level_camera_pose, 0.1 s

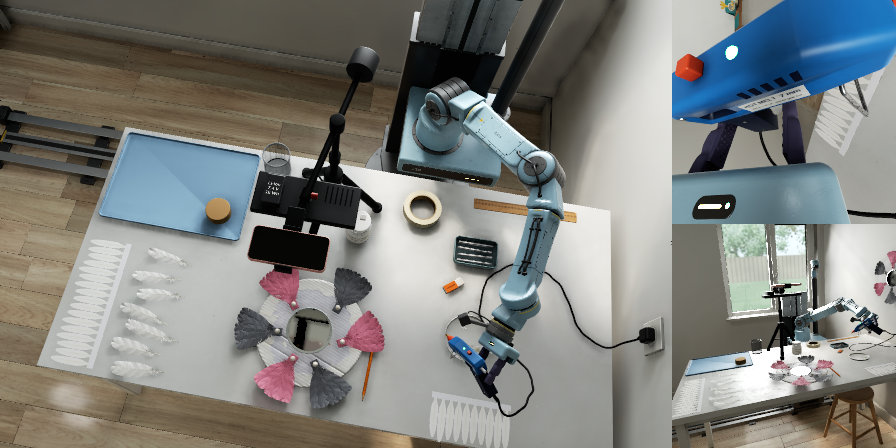R 388 1406 242, -51 36 -78, -26 80 54, 50. Base. Camera 1617, 4 92 40, 100 -4 0
R597852310449536422474580554050 B500500500

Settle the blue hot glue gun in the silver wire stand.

R585845309448536423480583552045
